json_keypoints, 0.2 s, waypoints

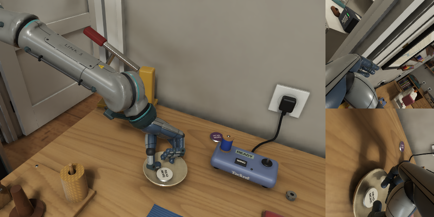R 782 -178 775, 29 -51 -81, 59 76 -26, 13, tips 17 25 104, 17 70 105, 6 36 87, -8 32 78, -18 32 70. L 380 106 1301, 76 -63 -16, -62 -78 14, 93, tips 15 10 122, 21 -103 119, 4 -105 123, -13 -106 119, -28 -102 98. Camera 846 -583 1236, -16 80 -57, 97 23 5
{"right": {"points": [746.6, -117.2, 871.8, 772.1, -190.5, 778.8, 791.8, -165.2, 770.2], "thumb": [17.0, 24.9, 103.8], "index": [17.2, 70.5, 105.2], "middle": [6.3, 35.7, 86.6], "ring": [-8.4, 31.7, 78.1], "little": [-18.4, 32.1, 70.0]}, "left": {"points": [289.0, 181.3, 1320.0, 345.2, 61.7, 1308.5, 414.9, 149.5, 1293.1], "thumb": [15.0, 9.7, 122.0], "index": [21.3, -103.4, 119.1], "middle": [4.0, -104.9, 122.9], "ring": [-12.6, -105.6, 119.4], "little": [-28.3, -101.5, 98.4]}}

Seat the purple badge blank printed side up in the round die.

{"right": {"points": [749.0, -112.5, 889.8, 774.6, -185.9, 796.8, 794.5, -160.4, 788.2], "thumb": [16.6, 24.8, 103.3], "index": [17.7, 70.0, 105.1], "middle": [6.0, 36.6, 86.3], "ring": [-8.4, 31.4, 76.9], "little": [-18.2, 32.1, 70.3]}, "left": {"points": [289.1, 181.4, 1320.0, 345.3, 61.8, 1308.6, 415.0, 149.5, 1293.1]}}
